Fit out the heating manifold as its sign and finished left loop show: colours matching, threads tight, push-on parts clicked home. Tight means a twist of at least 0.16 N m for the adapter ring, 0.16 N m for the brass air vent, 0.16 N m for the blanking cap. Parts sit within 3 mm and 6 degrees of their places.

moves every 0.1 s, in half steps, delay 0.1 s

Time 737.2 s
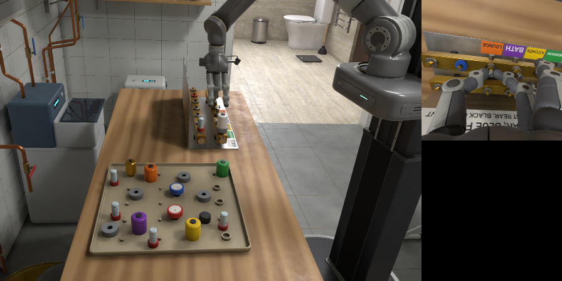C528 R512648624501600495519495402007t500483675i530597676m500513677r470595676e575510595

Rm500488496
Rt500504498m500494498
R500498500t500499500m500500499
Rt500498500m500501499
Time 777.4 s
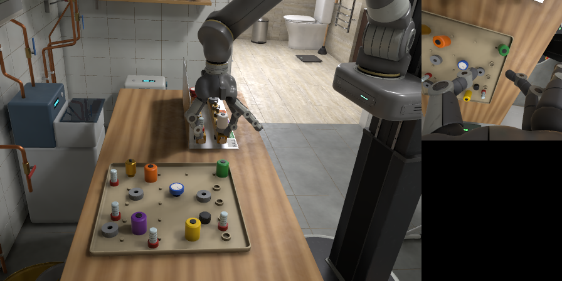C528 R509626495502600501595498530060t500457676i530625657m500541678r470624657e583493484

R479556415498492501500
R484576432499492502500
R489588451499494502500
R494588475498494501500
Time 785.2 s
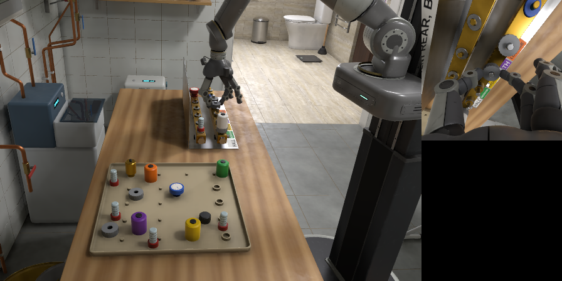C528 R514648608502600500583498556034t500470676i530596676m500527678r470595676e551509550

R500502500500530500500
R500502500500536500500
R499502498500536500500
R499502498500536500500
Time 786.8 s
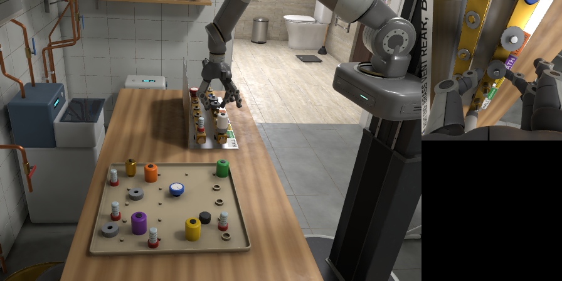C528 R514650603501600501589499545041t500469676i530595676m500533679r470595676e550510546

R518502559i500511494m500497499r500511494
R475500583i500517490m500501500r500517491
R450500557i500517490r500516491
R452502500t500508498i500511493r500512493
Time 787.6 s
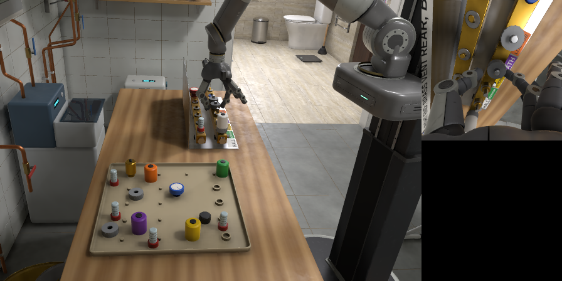C528 R514650603501600501590499544042t500469676i530619662m500534679r470619661e550510547

R518502559i500503498m500497500r500503498
R475500583i500503498m500499500r500503498
R450500557
R450502500t500509498m500501500
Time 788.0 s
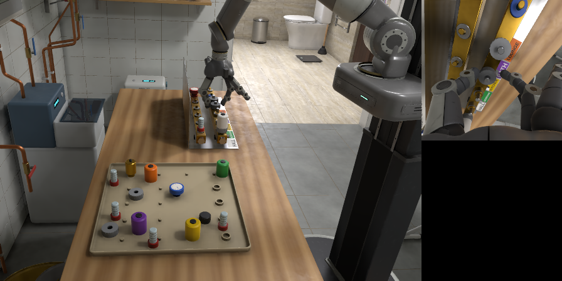C528 R514650614501600501590499545042t500464677i530624658m500529678r470624658e551510552

R482500441t500504499i500501499r500501499
R527498417t500501500i500502498
R554500444i500503497m500494499r500502498
R553500503m500490498
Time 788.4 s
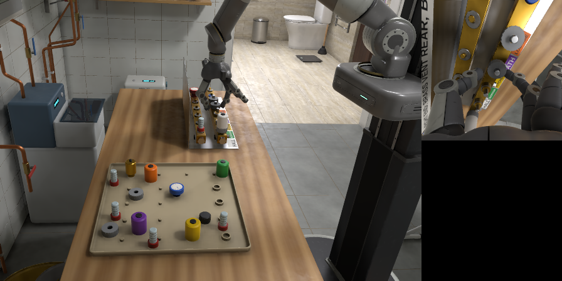C528 R514650603501600501590499544042t500469676i530622659m500534679r470623659e550510547

R518502559m500496500
R472500581i500504496m500499500r500503497
R450500557
R450502500t500508498m500501500
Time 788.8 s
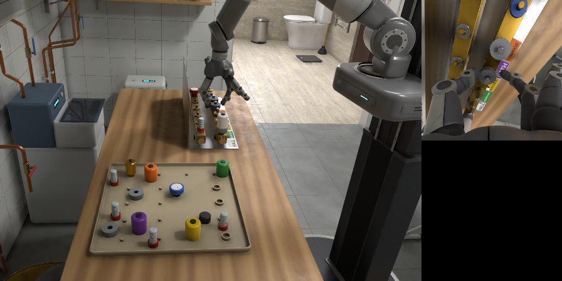C528 R513650613501600501590499545042t500464677i530622659m500529678r470622659e550510551

R483500443t500504499
R527500417t500501500
R554500444
R553500503m500490498
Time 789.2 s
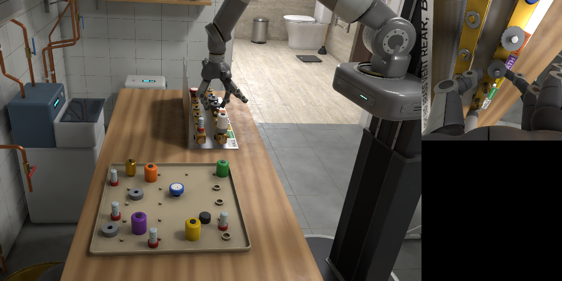C528 R514650603501600501590499544042t500469676i530622659m500534679r470622659e550510546

R518502559m500497500r500504496
R472502581
R450500557
R449502498t500508498
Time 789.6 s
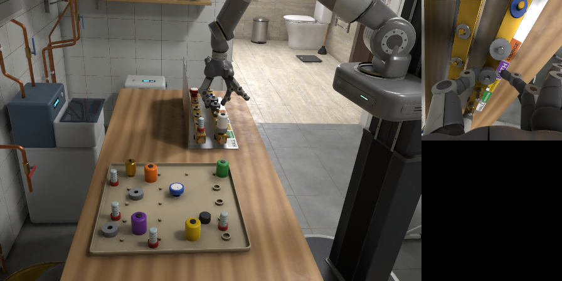C528 R513650614501600501590499545042t500464677i530622659m500529678r470622659e550511551

R485498442t500504499e500490466
R528498419t500501500e514462456
R552500445e520460477
R552500501m500491498e516476512
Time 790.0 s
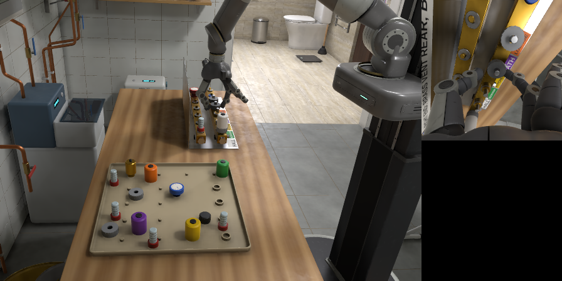C528 R514650603501600501590499544042t500469676i530622659m500534679r470622659e550510547

R518502559m500497499e501508539
R473500583e487536548
R450500557t500505499m500501500e480542525
R451502498t500508498e483526491
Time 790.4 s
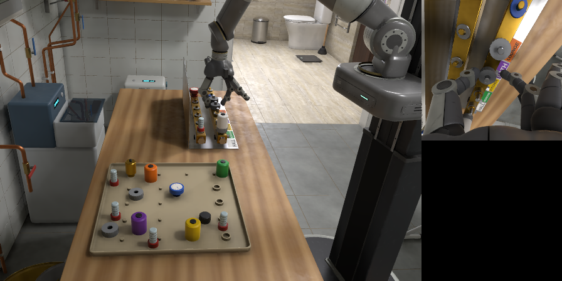C528 R513650614501600501590499544042t500464677i530622659m500529678r470622659e551510552

R484498440t500504499e497492461
R525498417t500501500e513466452
R551502447m500493499
R553500503m500490498
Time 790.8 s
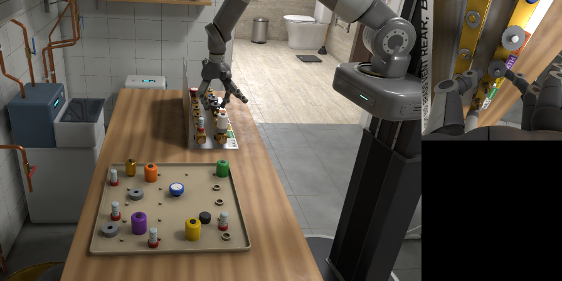C528 R513650603501600501590499544043t500469676i530622659m500534679r470622659e550510547

R518500559m500496500
R475500583m500499500
R455500559m500501500
R459502502t500508498m500501500
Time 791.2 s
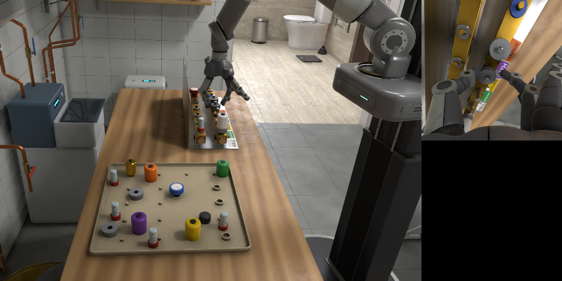C528 R514650614501600501590499544042t500464677i530622659m500529678r470622659e551510552

R489498443t500504499
R524498420502498499500t500501500
R526500461500484500500
R509500516500474500500m500494499
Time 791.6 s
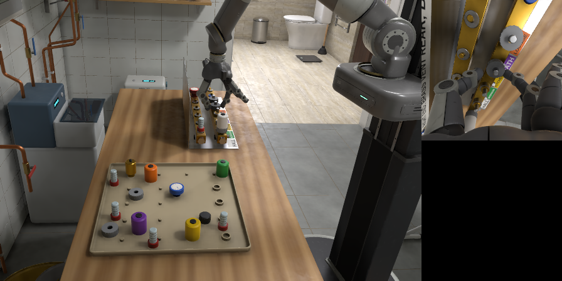C528 R514650603502600501589498546041t500469676i530622659m500533679r470622659e550510547

R500502535500480500500
R498502520
hold
hold
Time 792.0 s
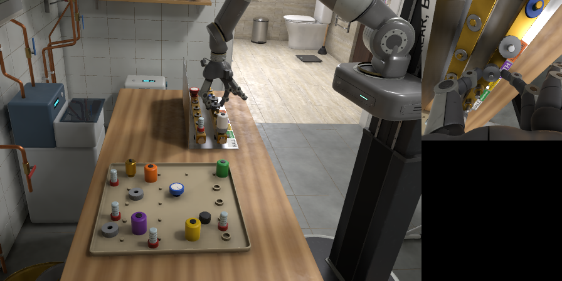C528 R514650608501600501582498557038t500468676i530622659m500529678r470622659e551510550

Rm500501500
Rm500501500
Ri500503497m500496500r500503497
R500500500500502500500m500495500
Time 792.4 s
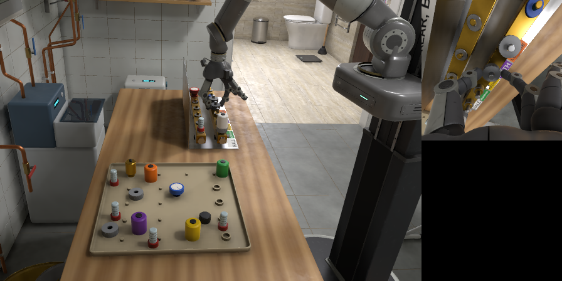C528 R514650608501600501583498556039t500468676i530622659m500530678r470622659e551510550

Rm500495500
R500500500500504500500t500509497i500502499m500489496r500501499
R499500498500504500500t500518494i500498501m500477491r500498501
R499500498500506500500t500525491i500494505m500467485r500495504
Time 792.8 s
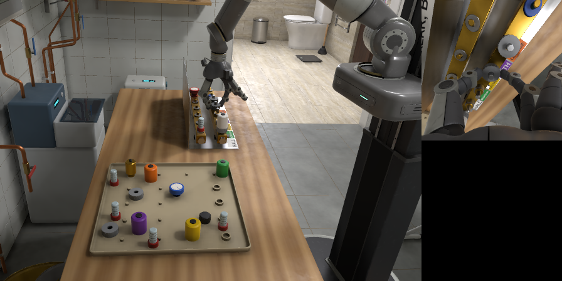C528 R514650608501600501584498554035t500469676i530622660m500527678r470620661e551510550

R500498500500510500500i500492506r500493505
R500498500500522500500i500492506m500467486r500495504
R500498500500532500500i500492506r500497502
R500498500500536500500i500492505r500499500
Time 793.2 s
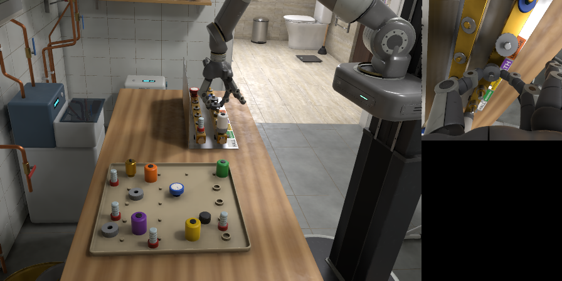C528 R514650608501600501590498544033t500470675i530613666m500526678r470609670e550510549

R500500500500538500500i500492505
R500500500500538500500i500493504r500501499
R500498500500538500500i500493504
R500500500500538500500
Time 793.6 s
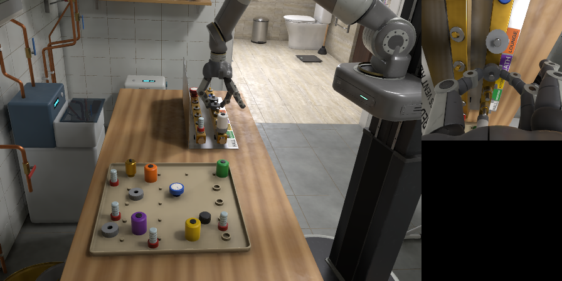C528 R514650608502600500598498518033t500470675i530604672m500527678r470603673e548513546

R500500500500538500500
R500500500500538500500i500497501
R501500502500538500500
R501500502500538500500i500497501m500467486
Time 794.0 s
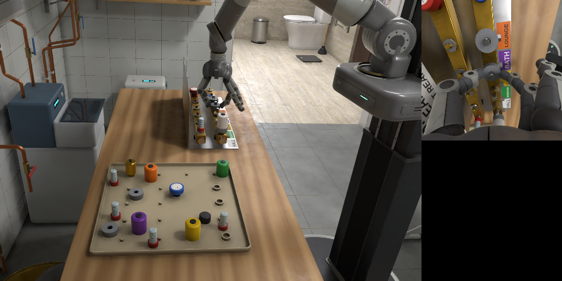C528 R514650608502600500599498490031t500471675i530599675m500526677r470603674e547515543

R500502500500536500500i500496501
R501502498500524500500
R500500500500496500500
R500500500
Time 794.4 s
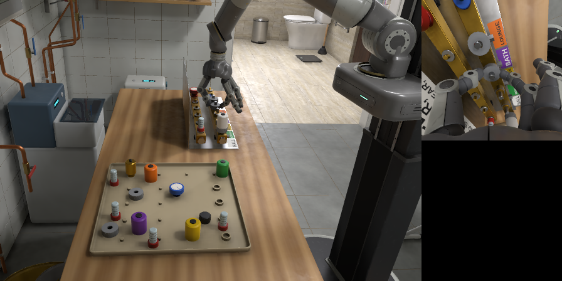C528 R514650608502600500596498472032t500471675i530594676m500526677r470603674e546517541

hold
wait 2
Rt500518494m500473489r500505497
R500498500t500507498m500489497r500502499
Rt500499500m500501500r500499500
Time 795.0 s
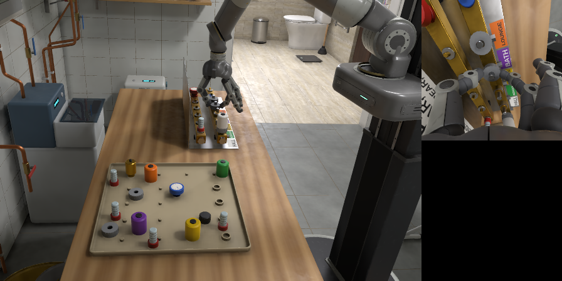C528 R514650608502600500597498477032t500471675i530594676m500526677r470603673e546516541

R500496500t500498500m500502500r500498501
Rt500497500m500502500
R500496500t500496500m500503500r500497502
R500496500t500490500i500513494m500510500r500510494
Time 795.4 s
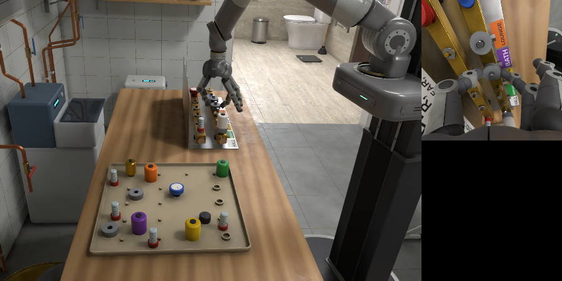C528 R514649608502600500597498476038t500468675i530594676m500529678r470603674e546516541

Rt500492500i500520489m500509500r500513491
Rm500506500r500518487
Ri500515490r500512490
R500498500t500500501i500514490m500499500r500513489
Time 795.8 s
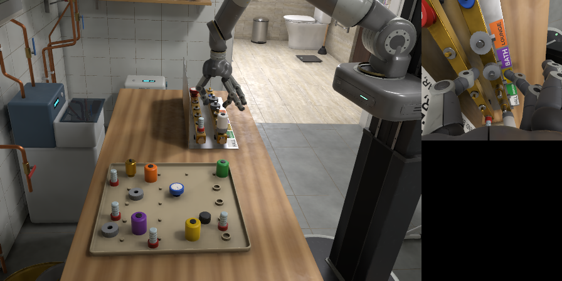C528 R513649608502600500597498476054t500460675i530611667m500538678r470612667e546516541

R500486500t500505500i500508494m500491499r500507494
R500476500t500502500i500505495m500498500r500508493
R502480499t500507499i500499500m500490498r500504497
R502486499t500499500i500502498m500503500r500505496
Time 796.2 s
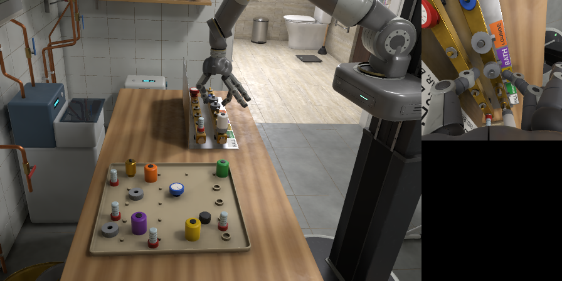C528 R513646609502600500597498476048t500462676i530623659m500533678r470620661e547514540

R499466498500490500500r500503497
R500440492500480500500
R505424467500472500500r500502498
R508426437500468500500
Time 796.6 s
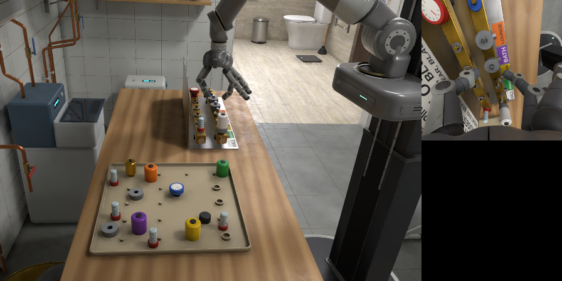C528 R513638608501600500599499483050t500462676i530624657m500535678r470622659e550509539

R509446412499466498500
R511468397499466498500
R510484393499466498500
R511492392499466498500r500503497
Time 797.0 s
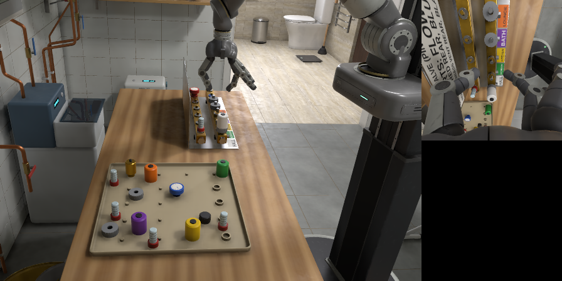C528 R516626590501600501600499508051t500462676i530625657m500536678r470623659e561495528

R511498390499466498500
R508502389500464500500
R505504390500464500500
R503506393499466498500
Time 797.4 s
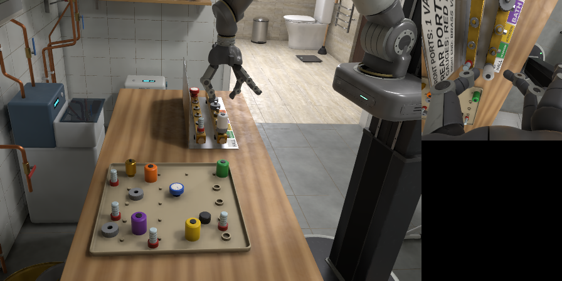C528 R518625566501600501594499534051t500462676i530625657m500536678r470622659e570488516

R501510391498466499500
R496512390498466501500
R494512391500466500500
R492514392500466500500e513502467
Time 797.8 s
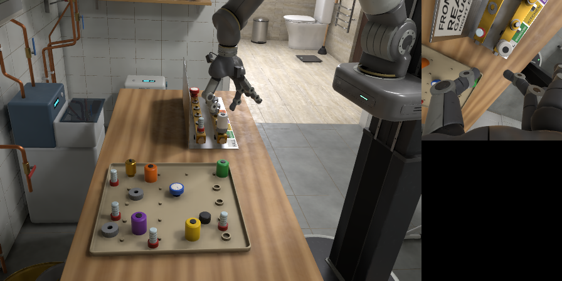C528 R518627542501600501582499558051t500462676i530625657m500536678r470622659e576486508

R489518393499466498500e508506470
R487518393498466501500e504514465
R484518392498466501500e503516461
R484520392500466500500
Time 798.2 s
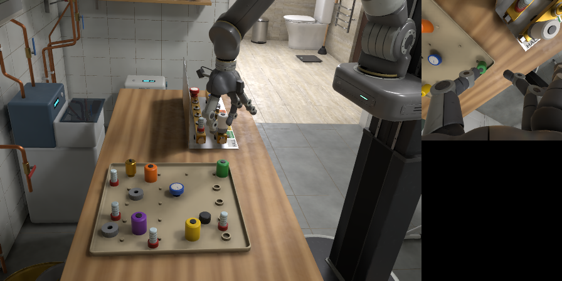C528 R516630518501600502564498577051t500462676i530625657m500536678r470622659e579488499

R485522394500466500500
R483520394498466501500
R483520394498466501500
R485522396498466501500
